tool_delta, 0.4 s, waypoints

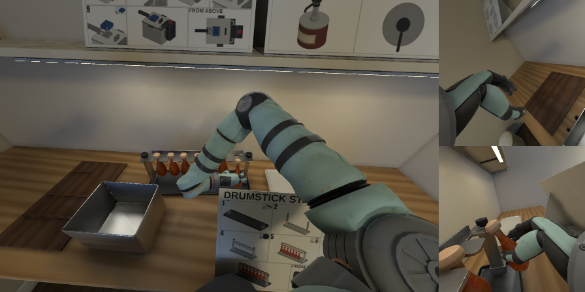R 83 444 388, 41 50 76, 91 -14 -39, 22, tips 11 21 104, 19 53 105, 5 58 105. L -445 181 182, -14 97 21, 92 20 -32, 36, tips 13 -15 104, 20 -64 105, 5 -64 105. Base. Head -27 36. Camera 1468, 1 62 78, 100 -2 0

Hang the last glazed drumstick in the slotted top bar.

R510492515508505502486t503517495i499491497m500493498 L500501500500500500501t501500500i500500500m500500500 B500499500
